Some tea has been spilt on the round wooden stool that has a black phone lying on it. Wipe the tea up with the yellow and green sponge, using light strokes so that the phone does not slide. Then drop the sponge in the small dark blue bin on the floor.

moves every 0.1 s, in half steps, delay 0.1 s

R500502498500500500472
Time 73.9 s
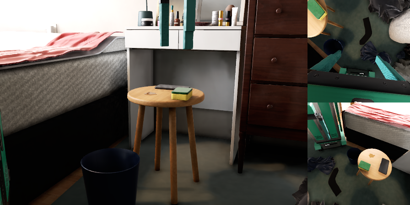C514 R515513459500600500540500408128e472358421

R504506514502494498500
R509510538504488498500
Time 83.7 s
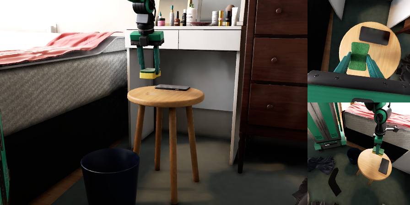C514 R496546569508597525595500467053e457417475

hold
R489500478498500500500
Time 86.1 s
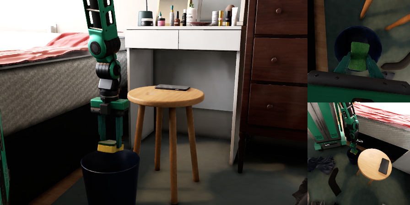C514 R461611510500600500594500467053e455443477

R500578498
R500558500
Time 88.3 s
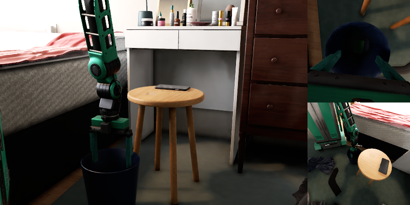C514 R461621510500600500594500467128e454453477

R500426500
R500416498
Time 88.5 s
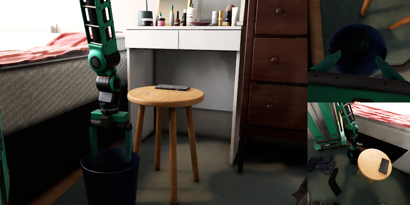C514 R461613510500600500594500467128e455445477

R500408498500500500500
R500410500
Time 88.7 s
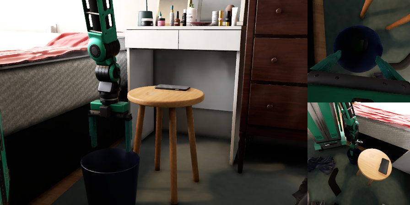C514 R461603510500600500594500467128e456435477

R500416500
R500436498
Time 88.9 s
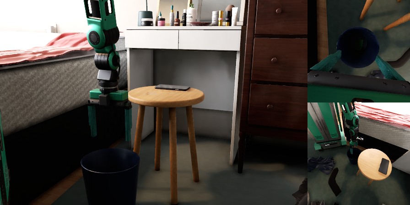C514 R461593510500600500594500467128e456426477

R500452498
R500476498
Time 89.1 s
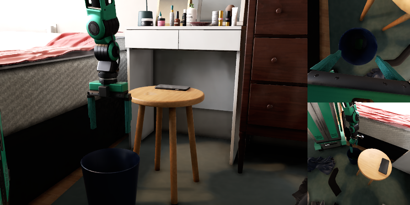C514 R461588510500600500594500467128e456420476

hold
hold
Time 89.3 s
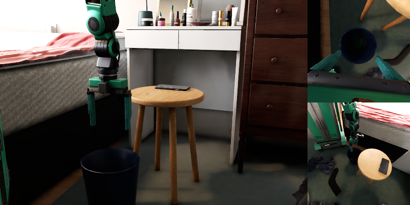C514 R461587510500600500594500467128e456419476

hold
hold
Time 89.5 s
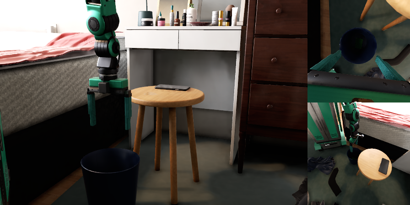C514 R461587510500600500594500467128e456419476

hold
hold
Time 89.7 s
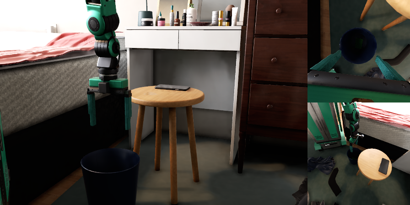C514 R461587510500600500594500467128e456419476

hold
hold
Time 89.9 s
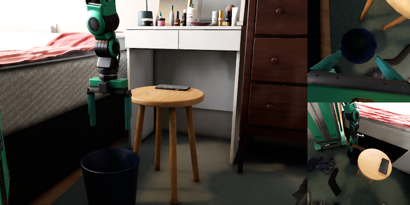C514 R461587510500600500594500467128e456419476

hold
hold
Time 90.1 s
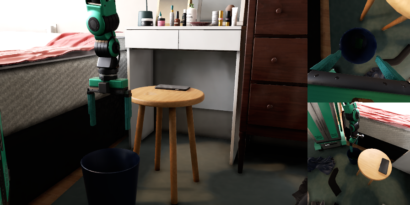C514 R461587510500600500594500467128e456419476

hold
hold
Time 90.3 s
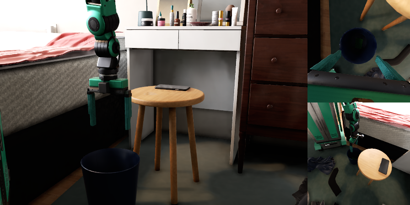C514 R461587510500600500594500467128e456419476

hold
hold
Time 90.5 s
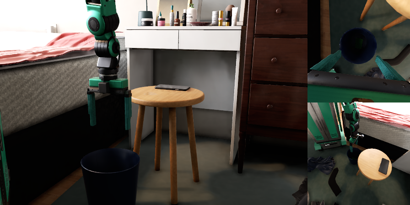C514 R461587510500600500594500467128e456419476

hold
hold
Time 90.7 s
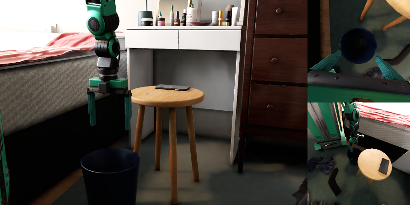C514 R461587510500600500594500467128e456419476

done
